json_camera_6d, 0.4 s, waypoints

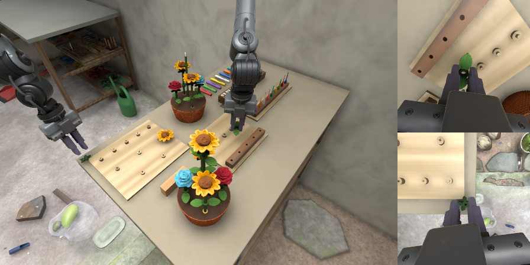R -387 52 711, 27 78 57, -52 61 -59, 17. L 133 -23 763, 2 71 71, -98 -11 14, 17. Base. Camera 601, -2 -70 -71
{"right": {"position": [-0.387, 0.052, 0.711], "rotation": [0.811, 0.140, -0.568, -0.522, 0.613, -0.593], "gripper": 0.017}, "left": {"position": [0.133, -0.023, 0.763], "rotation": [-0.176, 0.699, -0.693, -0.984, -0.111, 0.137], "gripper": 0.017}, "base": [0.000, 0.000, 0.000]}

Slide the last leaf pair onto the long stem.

{"right": {"position": [-0.387, 0.052, 0.711], "rotation": [0.811, 0.141, -0.568, -0.522, 0.613, -0.593], "gripper": 0.017}, "left": {"position": [0.103, -0.151, 0.677], "rotation": [0.314, 0.671, -0.672, -0.949, 0.236, -0.208], "gripper": 0.011}, "base": [0.000, 0.000, 0.000]}
